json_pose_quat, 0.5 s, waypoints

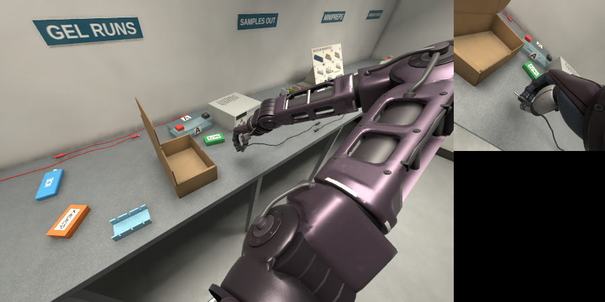R 319 -468 115, 0 0 -100, 95 -33 0, 8, tips 12 28 105, 20 48 105, 5 49 105, -9 35 47, -18 35 43. Base. Head -55 42. Camera 98 -72 501, 43 -61 -67, -82 -58 0
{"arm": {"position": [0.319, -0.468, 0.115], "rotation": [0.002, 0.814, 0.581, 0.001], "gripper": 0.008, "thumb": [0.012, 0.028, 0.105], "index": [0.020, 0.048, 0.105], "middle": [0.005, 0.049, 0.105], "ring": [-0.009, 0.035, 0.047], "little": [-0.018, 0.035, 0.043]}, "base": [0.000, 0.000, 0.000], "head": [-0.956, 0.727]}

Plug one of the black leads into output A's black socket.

{"arm": {"position": [0.318, -0.468, 0.115], "gripper": 0.000, "thumb": [0.014, 0.042, 0.100], "index": [0.019, 0.041, 0.103], "middle": [0.005, 0.043, 0.102], "little": [-0.018, 0.034, 0.043]}, "base": [0.045, -0.030, 0.002]}
